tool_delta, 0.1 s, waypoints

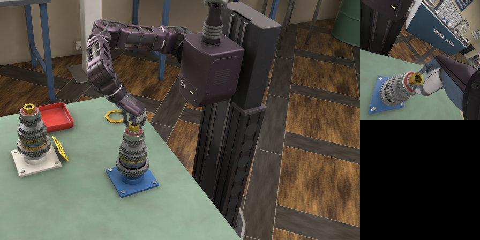R -69 759 1028, 0 100 1, 100 0 -4, 16, tips 12 21 104, 12 60 105, 5 38 53, -9 35 47, -18 34 43. Base. Camera 992, 6 58 81, 100 -10 0

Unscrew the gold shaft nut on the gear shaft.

R501500499500499496486t501511498i502486496m500500501r500500500l501500500 B500500500
